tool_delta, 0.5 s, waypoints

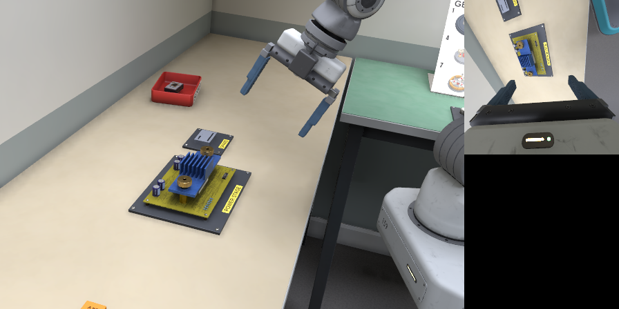R 106 336 791, -41 91 2, 84 39 -38, 110. Base. Camera 540, 5 48 88, 100 -9 0

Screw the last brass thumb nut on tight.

done
